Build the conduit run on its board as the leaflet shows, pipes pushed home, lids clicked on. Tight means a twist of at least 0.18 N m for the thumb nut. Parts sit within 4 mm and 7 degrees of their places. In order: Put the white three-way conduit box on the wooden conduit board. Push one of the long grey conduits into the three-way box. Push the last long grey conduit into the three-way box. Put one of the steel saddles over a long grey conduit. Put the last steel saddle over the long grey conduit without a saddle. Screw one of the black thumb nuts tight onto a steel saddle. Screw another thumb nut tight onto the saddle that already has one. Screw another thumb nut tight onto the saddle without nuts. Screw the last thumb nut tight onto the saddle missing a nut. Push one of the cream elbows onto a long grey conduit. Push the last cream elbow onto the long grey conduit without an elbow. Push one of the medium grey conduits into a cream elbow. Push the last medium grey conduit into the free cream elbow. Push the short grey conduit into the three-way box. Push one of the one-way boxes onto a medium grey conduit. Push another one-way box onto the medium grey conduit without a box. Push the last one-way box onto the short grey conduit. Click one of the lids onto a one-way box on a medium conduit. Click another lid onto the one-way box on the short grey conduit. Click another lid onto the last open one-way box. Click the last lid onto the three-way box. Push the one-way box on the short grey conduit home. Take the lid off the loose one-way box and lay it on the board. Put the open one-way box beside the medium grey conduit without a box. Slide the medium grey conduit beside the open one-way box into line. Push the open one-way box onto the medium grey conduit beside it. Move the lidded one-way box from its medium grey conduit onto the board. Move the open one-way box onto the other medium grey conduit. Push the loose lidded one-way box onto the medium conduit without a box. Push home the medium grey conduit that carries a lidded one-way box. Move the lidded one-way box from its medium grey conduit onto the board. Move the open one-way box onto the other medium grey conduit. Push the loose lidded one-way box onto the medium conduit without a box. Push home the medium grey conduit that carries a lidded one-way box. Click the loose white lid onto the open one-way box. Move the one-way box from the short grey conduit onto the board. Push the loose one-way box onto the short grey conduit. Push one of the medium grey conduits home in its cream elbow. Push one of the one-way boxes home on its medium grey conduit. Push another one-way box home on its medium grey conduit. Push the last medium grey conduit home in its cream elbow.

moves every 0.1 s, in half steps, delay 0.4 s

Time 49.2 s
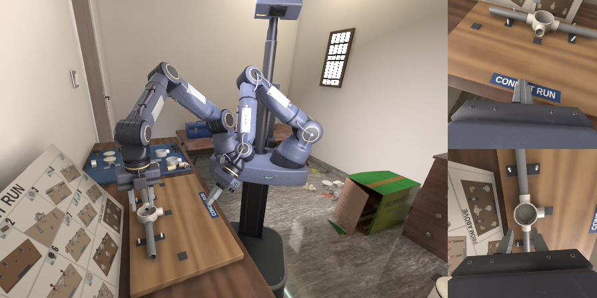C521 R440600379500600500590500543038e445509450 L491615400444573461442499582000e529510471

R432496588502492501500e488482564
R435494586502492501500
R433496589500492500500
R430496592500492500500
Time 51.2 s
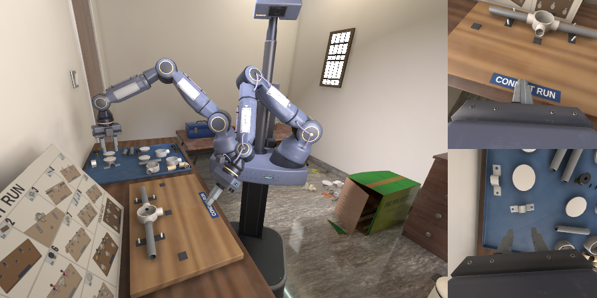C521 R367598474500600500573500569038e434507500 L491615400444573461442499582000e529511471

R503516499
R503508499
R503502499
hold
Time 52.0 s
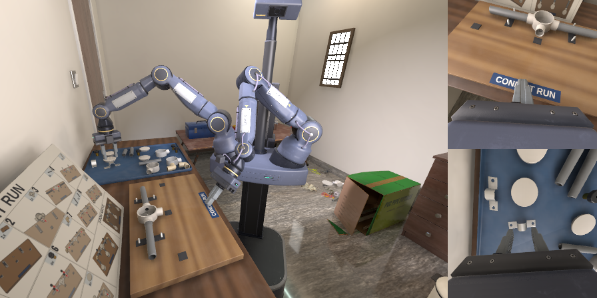C521 R365609478500600500572500569038e430513501 L491615400444573461442499582000e529511471

R501500498
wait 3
R502518501
R500536500
R500540500
R500532500
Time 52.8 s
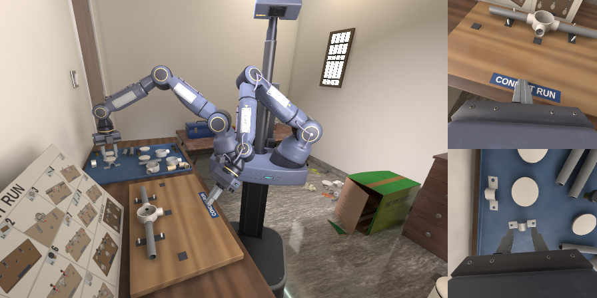C521 R365609477500600500572500569038e430513501 L491615400444573461442499582000e529511471

R503520499
R503512499
R502504501
R502502501
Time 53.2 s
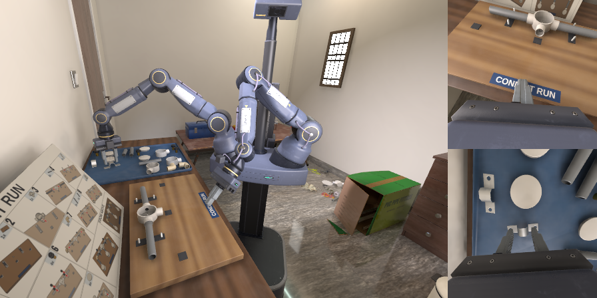C521 R364617477500600500572500569038e427517501 L491615400444573461442499582000e529510471

hold
R503500499500498500462
hold
R502498501
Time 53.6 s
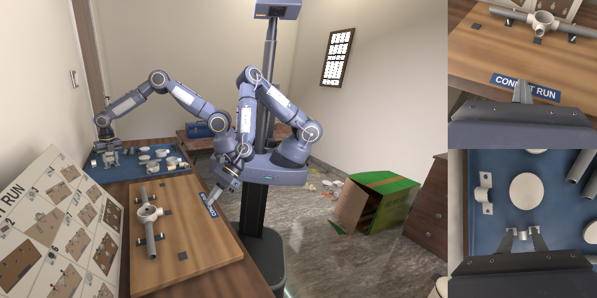C521 R364619477500600500572500569038e426518501 L491615400444573461442499582000e529511471

hold
hold
hold
hold
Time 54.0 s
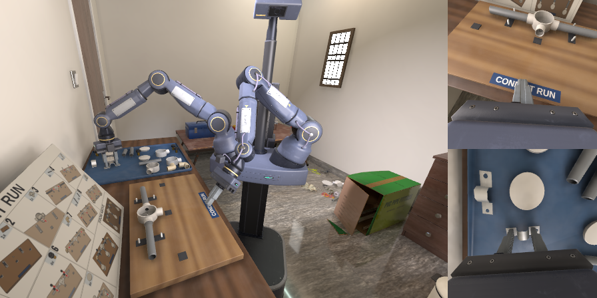C521 R364619477500600500572500570025e426518501 L491615400444573461442499582000e529511471

hold
R503470499
R503440499
R507420495
R516414488500502500500
R533434468500506500500
R553466449500508500500
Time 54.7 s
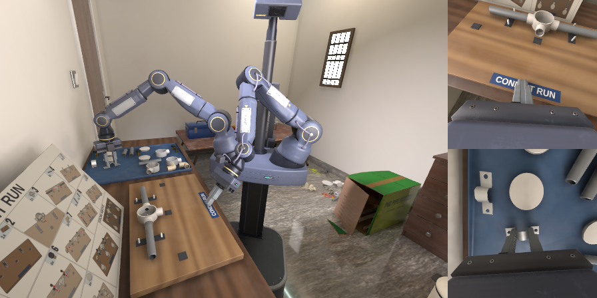C521 R364613477500600500572500570025e428515501 L491615400444573461442499582000e529511471

R566484433500510500500
R574492426500510500500
R577496426500510500500
R578496424500510500500
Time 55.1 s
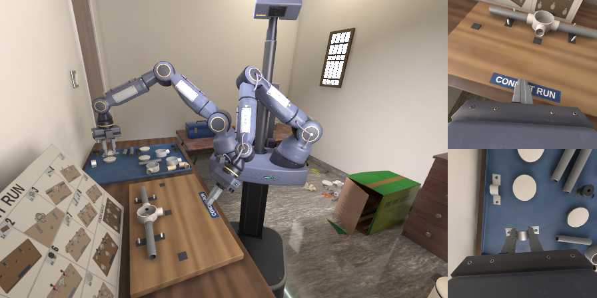C521 R371600471500600500574500567025e435505499 L491615400444573461442499582000e529511471

R577494426500510500500e516486484
R578496424498510499500e512488482
R574496426498512499500e511492476
R579496422500512500500e508494473
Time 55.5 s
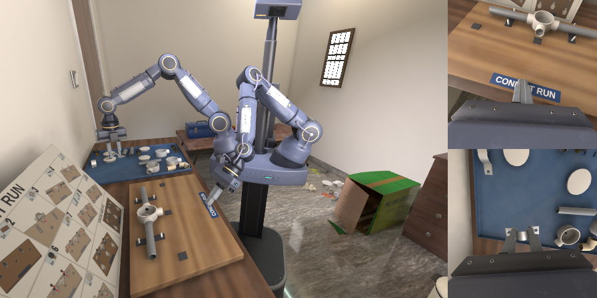C521 R386599454499600500579500561025e441499493 L491615400444573461442499582000e529511471

R577496426500510500500
R574494426498510499500
R578496424498510499500
R577496426500510500500
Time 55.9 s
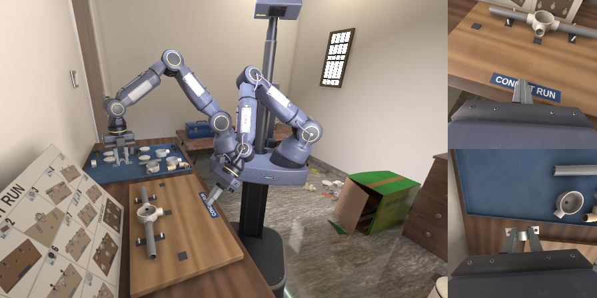C521 R400598439500600500583501555025e444496488 L491615400444573461442499582000e529510471

R577496426500512500500
R574498426500512500500
R568506434499510497500
R552518451498506499500
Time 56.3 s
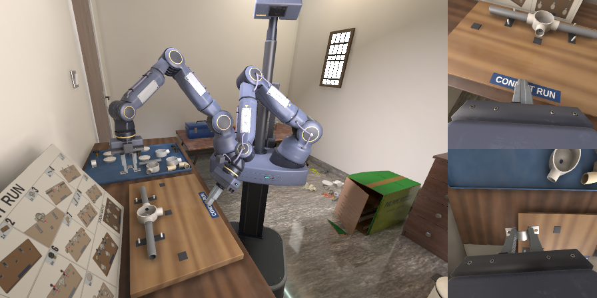C521 R419597421500600500588501548025e445496481 L491615400444573461442499582000e529510471

R531536472500504500500
R516550488500502500500
R504542497
R502524501
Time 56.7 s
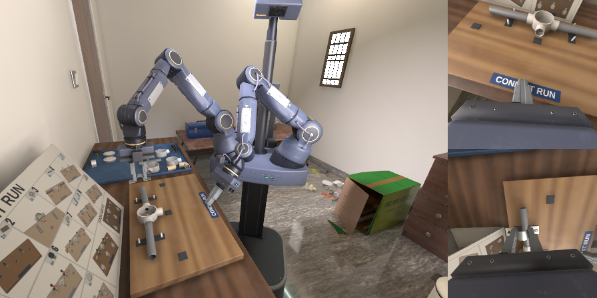C521 R431599407500600500591500542025e444499472 L491615400444573461442499582000e529510471

R502512501
R502506501
hold
hold
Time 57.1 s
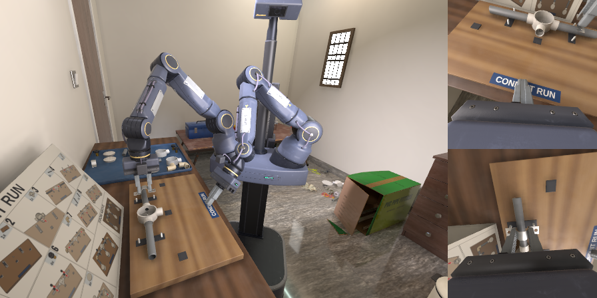C521 R433607404500600500591500541025e442503467 L491615400444573461442499582000e529510471

hold
hold
hold
R502506501
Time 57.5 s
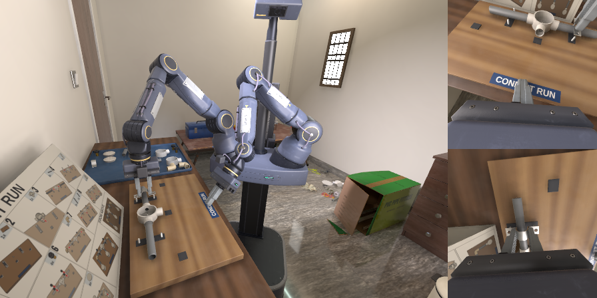C521 R433609405500600499591500541025e442503467 L491615400444573461442499582000e529510471

R502514501
R504518502
R504516502
R502514501
R502512501
R502508501
R502504501
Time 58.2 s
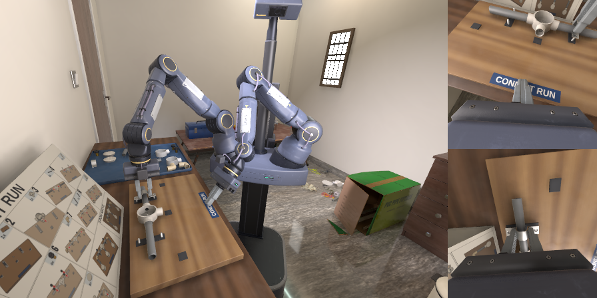C521 R434613405500600499591500541025e441505465 L491615400444573461442499582000e529510471

hold
hold
hold
R502500501500500500510
